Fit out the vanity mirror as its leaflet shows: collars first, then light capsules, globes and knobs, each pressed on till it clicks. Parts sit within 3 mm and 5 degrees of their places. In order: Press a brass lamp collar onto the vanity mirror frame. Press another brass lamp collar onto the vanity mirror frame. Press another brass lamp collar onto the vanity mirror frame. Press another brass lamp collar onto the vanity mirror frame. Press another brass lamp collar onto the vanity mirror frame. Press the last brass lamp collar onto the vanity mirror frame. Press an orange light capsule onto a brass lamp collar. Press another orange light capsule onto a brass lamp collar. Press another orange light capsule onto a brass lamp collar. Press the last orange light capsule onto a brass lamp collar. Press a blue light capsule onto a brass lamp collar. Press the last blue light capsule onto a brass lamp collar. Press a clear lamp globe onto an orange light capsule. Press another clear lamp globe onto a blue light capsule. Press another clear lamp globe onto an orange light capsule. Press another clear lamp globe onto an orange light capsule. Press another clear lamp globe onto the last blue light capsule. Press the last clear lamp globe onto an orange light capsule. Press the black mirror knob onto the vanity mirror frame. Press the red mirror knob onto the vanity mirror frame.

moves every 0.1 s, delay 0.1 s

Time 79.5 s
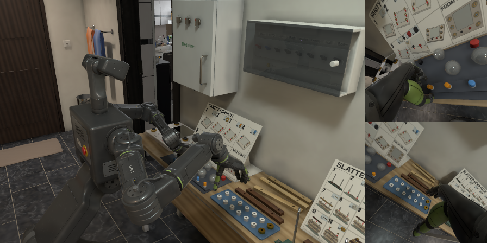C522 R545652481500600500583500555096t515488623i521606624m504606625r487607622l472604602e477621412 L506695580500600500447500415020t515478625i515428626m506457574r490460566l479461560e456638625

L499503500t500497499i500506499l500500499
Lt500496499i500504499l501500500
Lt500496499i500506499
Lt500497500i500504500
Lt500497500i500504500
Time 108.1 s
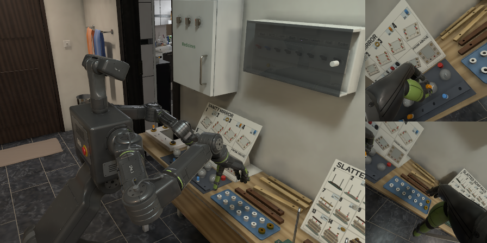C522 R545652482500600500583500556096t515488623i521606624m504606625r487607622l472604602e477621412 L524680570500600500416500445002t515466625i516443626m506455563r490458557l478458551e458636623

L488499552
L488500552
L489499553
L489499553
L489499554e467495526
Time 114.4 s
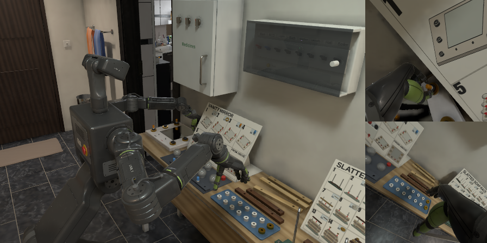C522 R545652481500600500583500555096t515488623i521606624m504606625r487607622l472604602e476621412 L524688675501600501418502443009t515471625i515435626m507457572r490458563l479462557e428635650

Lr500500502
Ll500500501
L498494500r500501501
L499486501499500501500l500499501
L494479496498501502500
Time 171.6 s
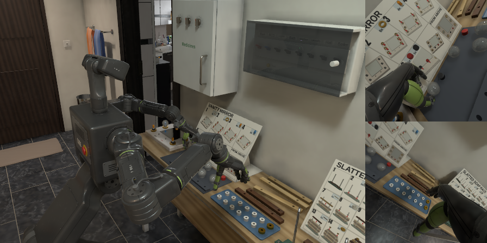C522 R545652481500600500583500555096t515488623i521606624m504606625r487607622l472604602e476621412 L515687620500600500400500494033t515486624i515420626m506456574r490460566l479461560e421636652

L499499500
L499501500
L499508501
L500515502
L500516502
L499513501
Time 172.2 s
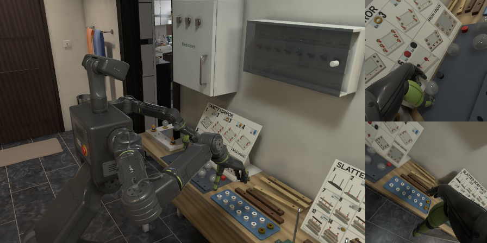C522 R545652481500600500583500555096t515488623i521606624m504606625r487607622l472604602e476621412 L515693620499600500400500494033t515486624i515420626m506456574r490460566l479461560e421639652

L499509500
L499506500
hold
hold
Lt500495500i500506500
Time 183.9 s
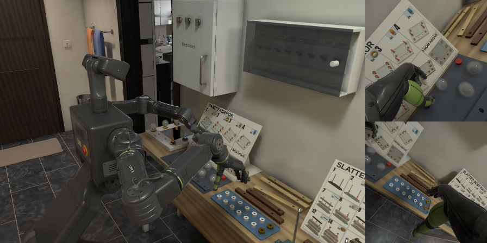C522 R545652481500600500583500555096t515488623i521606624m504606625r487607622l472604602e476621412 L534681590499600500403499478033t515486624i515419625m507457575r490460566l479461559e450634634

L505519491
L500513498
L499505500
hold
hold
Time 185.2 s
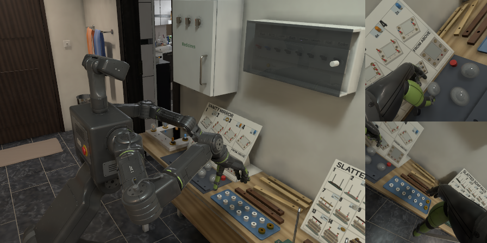C522 R545652481500600500583500555096t515488623i521606624m504606625r487607622l472604602e476621412 L536687588500600500403500477033t515486624i515419625m507457575r490460566l479461559e451639631

L499517501
L499513500
L499509500
L499505500e501500499
L499502500
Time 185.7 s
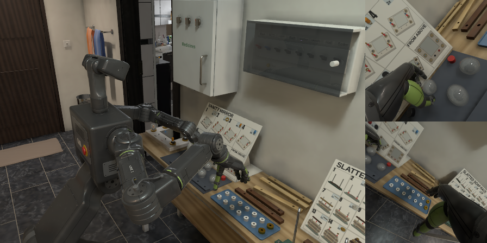C522 R545652481500600500583500555096t515488623i521606624m504606625r487607622l472604602e476621412 L536695588500600500403500477033t515486624i515420625m507457575r490460566l479461559e451642630

hold
L499499501
Lt500495500i500505500
hold
Lt500495500i500505500
Lt500496500i500505500
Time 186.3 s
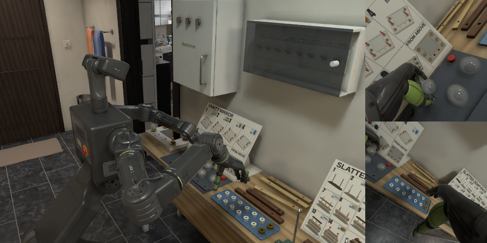C522 R545652481500600500583500555096t515488623i521606624m504606625r487607622l472604602e476621412 L536696588500600500403500477027t515482625i515424625m507457575r490460566l479461559e451642630

Lt500496500i500505500
Lt500496500i500502500
Lt500497499i500503499m500500499
Lt500493499i501508499m500500497r500500498l500499498
Lt500489498i501512498r500500497l501500497
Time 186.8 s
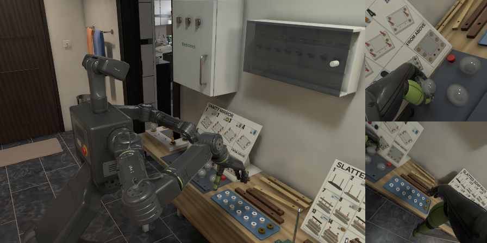C522 R545652481500600500583500555096t515488623i521606624m504606625r487607622l472604602e476621412 L536696588500600500403500477023t515480624i515426625m507457574r490460566l479461559e451642630

Lm500500497r500500497l501499497
Lt500487498i501512498m500500497r500500497l501499498
L499496500t501487498m500500497r500500497l501500498
L499490500m500500497r500500497l500500498
L499480500m500500497r500500497l500500498
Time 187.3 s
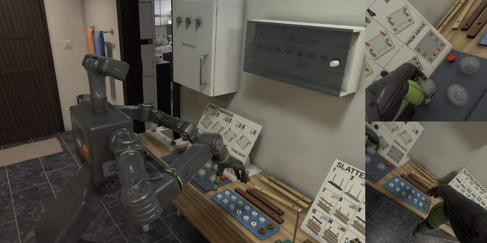C522 R545652481500600500583500555096t515488623i521606624m504606625r487607622l472604602e476621412 L536695588500600500403500477022t515479625i515427625m507457569r490460561l479460555e451641631

L499471500
L496465504m500500497r500499497l500499498
L492462510500499500500e496478510
L483468520
L474478531500499500500m500499498r499499499l500499499
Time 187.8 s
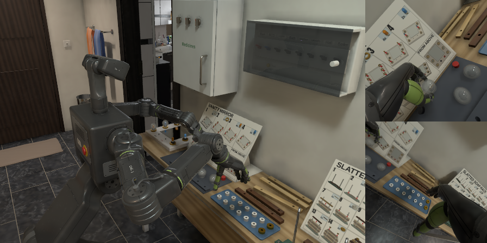C522 R545652481500600500583500555096t515488623i521606624m504606625r487607622l472604602e476621412 L534678591500600500403501477022t515479625i515427625m507457565r490459557l479459552e448632636

L467489540500499501500
L465495542500499501500
L465498542m500499499r500499499l500500499e457497528
L465500542500499500500e456498524
L465499543500498500500e454498521
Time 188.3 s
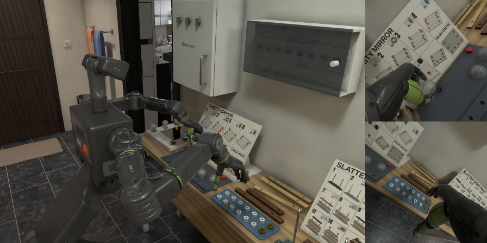C522 R545652482500600500583500555096t515488623i521606624m504606625r487607622l472604602e476621412 L516674612500600500403500475022t515479625i515427625m507455563r490458556l478458551e426631651

L465499542e452497518
L466500543500499501500e453498514
L470500546500499501500e457496510
L481499549499498500500
L493499552
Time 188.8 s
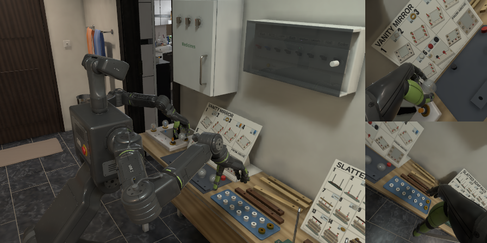C522 R545652481500600500583500555096t515488623i521606624m504606625r487607622l472604602e476621412 L499674636500600500404500472022t515479625i515427625m507455562r490457556l478458551e402629658

L508499551500499500500
L523500547
L534499542501499500500
L539499537501498500500
L540500533e542497490
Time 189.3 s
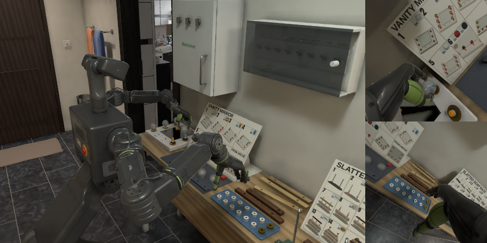C522 R545652482500600500583500555096t515488623i521606624m504606625r487607622l472604602e476621412 L508674662500600500404499470022t515479625i515427625m507455562r490457556l478458551e411630656

L537503531
L529505525501499499500
L519507515
L509507508
hold
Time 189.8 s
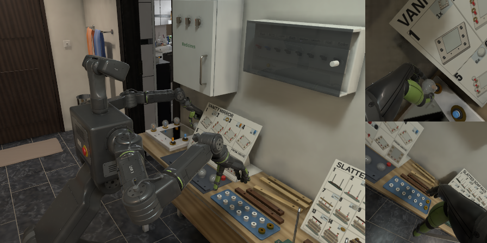C522 R545652482500600500583500555096t515488623i521606624m504606625r487607622l472604602e477622412 L524677674500600499405499469022t515479625i515427625m507455562r490457556l478458551e427631651

hold
L499499500
hold
hold
hold
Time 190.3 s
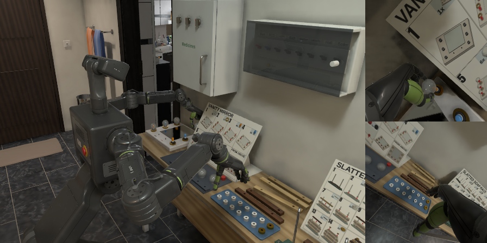C522 R545652482500600500583500555096t515488623i521606624m504606625r487607622l472604602e477622412 L524678675500600500405500469022t515479625i515427625m507455562r490457556l478458551e427631651

L499506500
L498512500
L498514500
L499512500
L499508500
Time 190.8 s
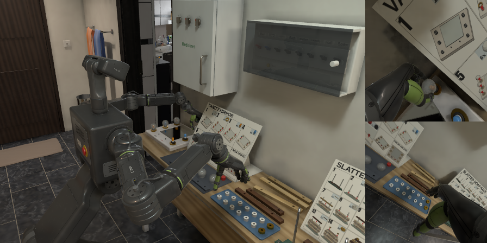C522 R545652482500600500583500555096t515488623i521606624m504606625r487607622l472604602e477622412 L524684675500600500405500469022t515479625i515427625m507455562r490457556l478458551e427634650

L499505500
L499504500t500488498r500499500
L499504499
L498504500
L498504500
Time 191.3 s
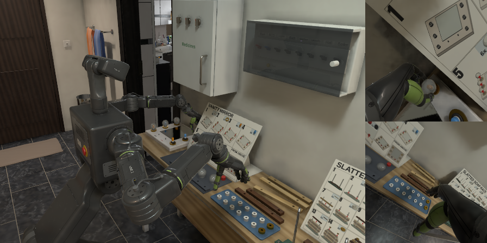C522 R545652482500600500583500555096t515488623i521606624m504606625r487607622l472604602e477622412 L524687675500600500405500469022t515479625i515428625m507455562r490457556l478458551e427635650

L499503500
L499503500
hold
hold
L499499500
L499497500
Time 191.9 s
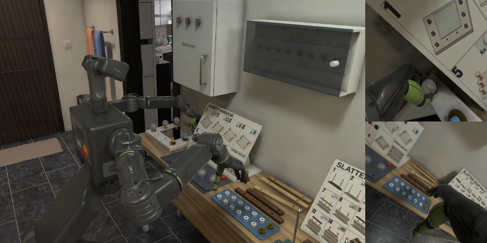C522 R545652481500600500583500555096t515488623i521606624m504606625r487607622l472604602e477622412 L524687675500600500405500469022t515479625i515428625m507455562r490457556l478458551e427635650

L499496501
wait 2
L499498500t500491498i501509498
L499500500t500497500i500503500
Lt500501500i500499500
Lt500503500i500497500
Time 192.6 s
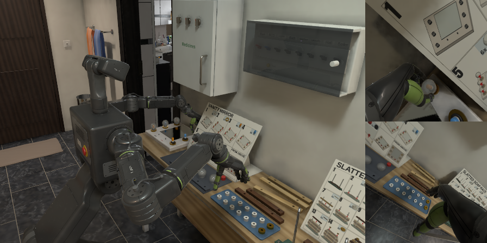C522 R545652481500600500583500555096t515488623i521606624m504606625r487607622l472604602e476622412 L524687675500600500405500469024t515481625i514427626m507455562r490457556l478458551e428635650

Lt500505500i500495500
Lt500506500i500494500m500501505r500502503l500501504
Lt500503500i500496500m500502507r500501503l500501503
Lm500501508r500502506l501502505
L498495500m500500506r500501504l501501502
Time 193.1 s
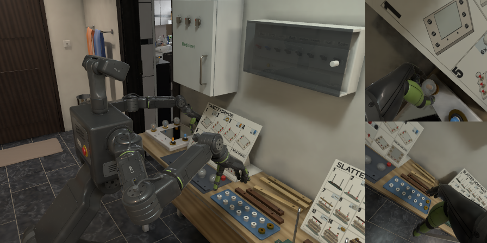C522 R545652482500600500583500555096t515488623i521606624m504606625r487607622l472604602e477622412 L524687675500600500405500469032t515486625i514421626m507457569r490458560l478460554e428635650

L498487500m500500504l500500502
L496478498t500501500i500499500m500500503r500500502l500500502
L493474494500502500500r500500502
L483477486500503500500r500500502e480488510
L471485475500503500500r500500502l500500502e466490514
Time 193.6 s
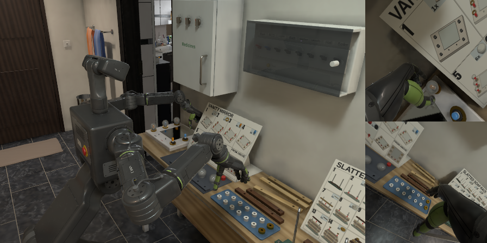C522 R545652481500600500583500555096t515488623i521606624m504606625r487607622l472604602e476622412 L521677672500600500404500471033t515487625i514420626m507456574r490459564l478460557e423631653

L462493466499503500500i501500500
L461498461499503500500l501500501
L468499457499503500500r500501501l501500501
L477500452499503501500
L488500448499504501500
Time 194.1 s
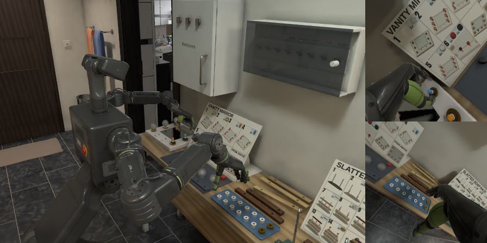C522 R544652482500600500583500555096t515488623i521606624m504606625r487607622l472604602e476621412 L504675650501600501403501476033t515487625i515420626m507456574r490460566l479461560e405630657

L498500446499504501500e511499498
L507500446499504501500
L513499447500503500500
L516499448500503500500
L517499449499504500500
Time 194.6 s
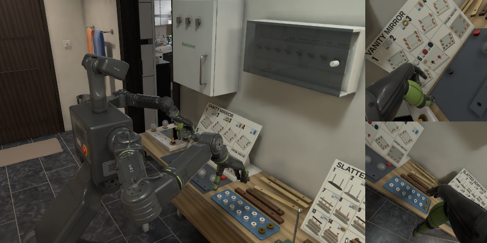C522 R545652481500600500583500555096t515488623i521606624m504606625r487607622l472604602e476621412 L509676621500600501402500482033t515487625i515420626m507456574r490460566l479461560e417631654

L517499449499504500500e538500485
L517499450500503500500e539499482
L517499450500503500500e539500479
L516499450500503500500
L516501450500503500500
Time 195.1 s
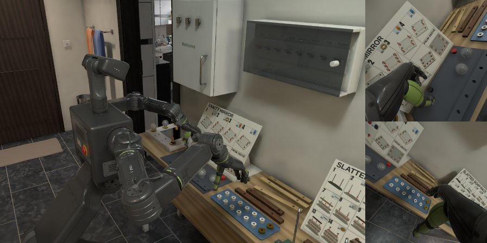C522 R545652481500600500583500555096t515488623i521606624m504606625r487607622l472604602e476621412 L519676593499600500401499489033t515487625i515420626m507456574r490460566l479461560e438632644

L516504450500504499500
L514511454
L511519463500503500500e523510474
L508522476e514510482
L503520488499501499500e506510490
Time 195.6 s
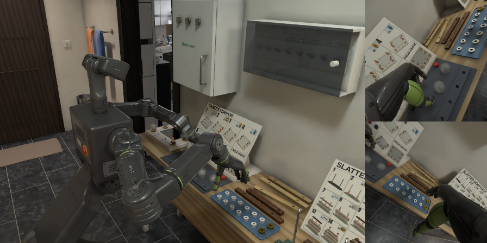C522 R545652481500600500583500555096t515488623i521606624m504606625r487607622l472604602e477621412 L526683571499600501400499494033t515487625i515420626m507456574r490460566l479461560e453636630

L500513497
L499505500
hold
hold
hold
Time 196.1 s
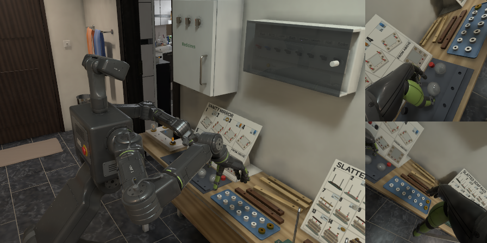C522 R545652481500600500583500555096t515488623i521606624m504606625r487607622l472604602e476621412 L527687570500600500400500494033t515487625i515420626m507456574r490460566l479461560e453638629

L499507501
L500515502
L500517502
L499514501
L499510500
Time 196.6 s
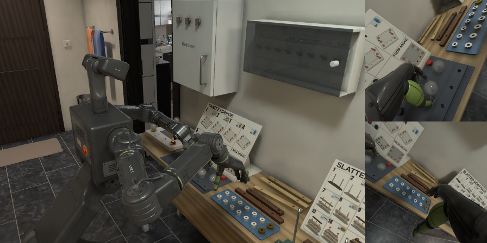C522 R545652481500600500583500555096t515488623i521606624m504606625r487607622l472604602e476621412 L527694571500600500400500494033t515487625i515420626m507456574r490460566l479461560e452642629

L499506500
hold
L499500500
hold
Lt501495500i500505500
hold
